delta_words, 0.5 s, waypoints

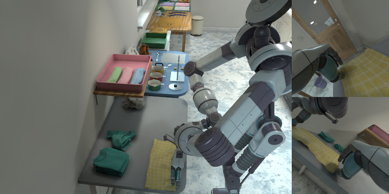R 209 1115 1185, -54 84 3, -84 -54 -6, 28, tips 21 34 153, 30 82 155, 6 82 154. L 144 1114 861, -5 95 -31, 17 32 93, 28, tips 21 -34 153, 30 -82 154, 6 -83 154. Base. Camera 1892, -1 56 83, 100 1 0

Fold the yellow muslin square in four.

R up 1 open 1t500499500i500500500m500499500 L up 1 open 1t500500500i500500500m500499500 B500500500
